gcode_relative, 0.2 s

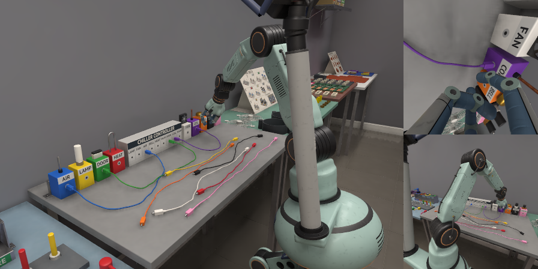R 517 -255 898, 43 -17 -89, 82 -33 46, 28, tips 0 28 102, 16 10 146, -17 10 146. Base. Camera -253 933 1354, 53 -77 -34, -82 -57 1

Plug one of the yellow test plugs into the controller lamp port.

G91 G1 X-12.5 Y-2.7 Z0.5 A0.0 B0.3 C-8.5 S28.3
